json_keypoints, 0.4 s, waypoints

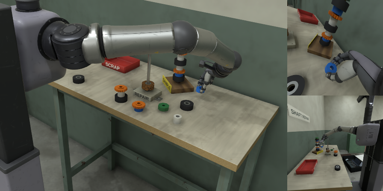R 567 -308 852, -19 29 -94, 84 53 0, 26, tips 11 18 104, 20 56 105, 5 57 105, -8 37 47. Base. Camera -429 -761 1396, 70 52 -48, 61 -79 4
{"arm": {"points": [589.9, -342.6, 964.8, 547.8, -320.0, 852.3, 586.9, -295.3, 852.2], "thumb": [11.3, 17.7, 104.4], "index": [19.9, 56.2, 105.2], "middle": [4.8, 56.8, 104.6], "ring": [-8.2, 36.5, 46.8]}, "base": [0.0, 0.0, 0.000]}

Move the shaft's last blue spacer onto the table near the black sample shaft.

{"arm": {"points": [593.4, -352.2, 926.4, 559.2, -325.0, 813.6, 586.1, -309.2, 813.6], "thumb": [13.2, 26.7, 102.4], "index": [19.4, 51.7, 104.2], "middle": [4.8, 54.2, 103.6], "ring": [-8.2, 36.1, 47.2]}, "base": [-0.1, 0.2, 0.000]}
